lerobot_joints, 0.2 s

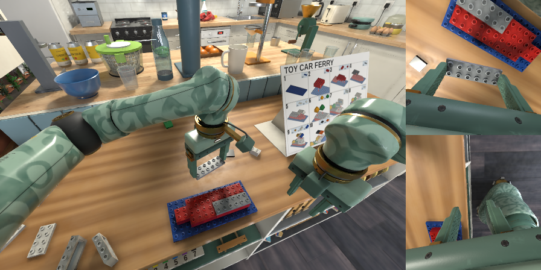R joints 104 49 -86 128 -126 114 -90, 423 -182 80, 0 0 -100, -75 -67 0, 45. L joints 92 18 -70 104 134 -139 1, 480 45 91, 0 1 -100, -71 70 1, 88. Torso joints 197. Base. Head 10 42. Camera 214 14 436, 73 13 -67, 17 -98 0
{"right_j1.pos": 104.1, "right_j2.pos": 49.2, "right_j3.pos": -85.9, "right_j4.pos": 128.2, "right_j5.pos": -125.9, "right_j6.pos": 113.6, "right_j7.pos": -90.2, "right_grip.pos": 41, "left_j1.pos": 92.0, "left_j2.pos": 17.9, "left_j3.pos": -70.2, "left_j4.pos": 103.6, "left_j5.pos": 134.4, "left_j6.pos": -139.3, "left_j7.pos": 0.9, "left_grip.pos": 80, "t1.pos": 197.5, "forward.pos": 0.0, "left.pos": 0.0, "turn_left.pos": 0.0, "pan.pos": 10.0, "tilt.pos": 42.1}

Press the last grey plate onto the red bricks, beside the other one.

{"right_j1.pos": 103.9, "right_j2.pos": 49.2, "right_j3.pos": -85.9, "right_j4.pos": 128.2, "right_j5.pos": -125.9, "right_j6.pos": 113.5, "right_j7.pos": -90.1, "right_grip.pos": 41, "left_j1.pos": 91.5, "left_j2.pos": 11.8, "left_j3.pos": -72.3, "left_j4.pos": 104.1, "left_j5.pos": 132.0, "left_j6.pos": -137.4, "left_j7.pos": -6.9, "left_grip.pos": 71, "t1.pos": 197.9, "forward.pos": 0.0, "left.pos": 0.1, "turn_left.pos": 0.0, "pan.pos": 10.0, "tilt.pos": 42.1}
